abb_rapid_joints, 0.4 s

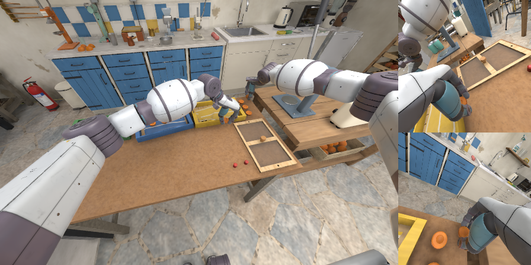R joints 107 51 -100 62 68 -41 41, 932 -533 43, 1 0 -100, 96 -27 1, 30, tips 21 32 154, 30 84 155, 5 83 154. L joints 94 8 -78 81 79 -59 -19, 686 -278 78, 0 0 -100, -7 100 0, 23, tips 22 -32 153, 30 -69 154, 5 -82 154. Torso joints 450. Base. Head -12 50. Camera 206 -16 602, 63 -13 -77, -21 -98 0
T_ROB_R: MoveAbsJ [107.0,51.4,-99.6,61.9,68.3,-40.5,40.5], vmax, fine, tool0;
T_ROB_R: g_MoveTo 30.4;
T_ROB_R: Set_thumb [21.3,32.4,153.5];
T_ROB_R: Set_index [30.3,83.7,154.5];
T_ROB_R: Set_middle [5.4,82.7,154.3];
T_ROB_L: MoveAbsJ [94.1,7.7,-78.0,80.6,78.6,-59.5,-19.3], vmax, fine, tool0;
T_ROB_L: g_MoveTo 22.7;
T_ROB_L: Set_thumb [21.6,-32.4,153.4];
T_ROB_L: Set_index [30.0,-69.0,154.2];
T_ROB_L: Set_middle [5.4,-81.9,154.4];
Set_torso [449.8];
Set_base [0.0,0.0,0.0];
Set_head [-12.0,50.0];

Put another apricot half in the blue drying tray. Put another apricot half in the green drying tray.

T_ROB_R: MoveAbsJ [109.1,52.6,-98.6,65.0,67.5,-43.9,41.4], vmax, fine, tool0;
T_ROB_R: g_MoveTo 15.6;
T_ROB_R: Set_thumb [21.3,37.1,152.1];
T_ROB_R: Set_index [30.2,80.5,153.8];
T_ROB_R: Set_middle [5.4,81.8,154.1];
T_ROB_L: MoveAbsJ [94.6,9.0,-77.3,82.0,78.8,-60.2,-18.6], vmax, fine, tool0;
T_ROB_L: g_MoveTo 7.7;
T_ROB_L: Set_thumb [21.6,-35.1,152.7];
T_ROB_L: Set_index [30.0,-68.1,154.0];
T_ROB_L: Set_middle [5.6,-80.1,153.7];
Set_base [0.0,0.2,0.0];
